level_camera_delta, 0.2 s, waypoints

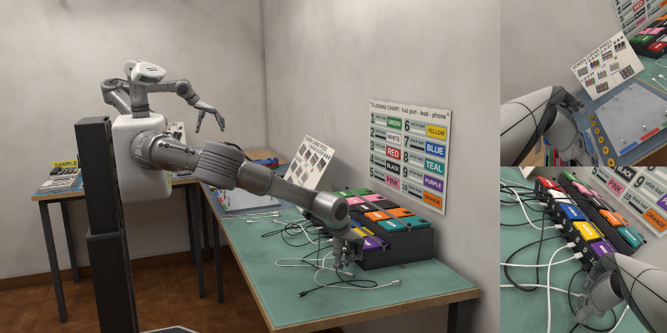R 250 605 1133, -9 99 -6, 75 11 66, 6, tips 17 35 122, 18 67 124, 7 47 81, -11 43 72. L -211 300 1991, 0 100 0, -97 0 -24, 104, tips 9 10 133, 25 -112 135, 6 -113 135, -11 -113 131. Base. Camera 633, -1 24 97, 100 5 0

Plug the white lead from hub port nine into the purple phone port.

R499520502500499500499t500500500i500499500m500500500r500500499 L500500500 B500500500
